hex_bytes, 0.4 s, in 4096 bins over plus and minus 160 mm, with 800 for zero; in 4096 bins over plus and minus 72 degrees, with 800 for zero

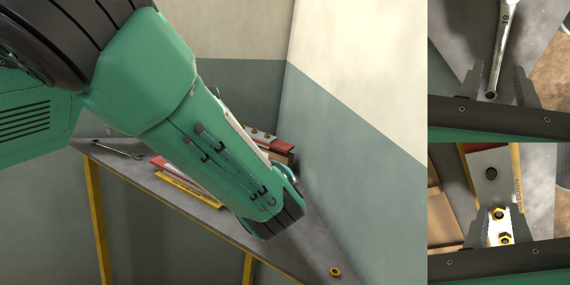R -14 488 790, 0 100 0, -64 0 -77, 28. L -309 470 1009, 0 100 0, -46 0 -89, 40. Base. Camera 1403, 2 45 89, 100 -4 0

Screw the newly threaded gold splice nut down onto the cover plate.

7FD8098007FE80373EBBB800800800800800800A21800800800
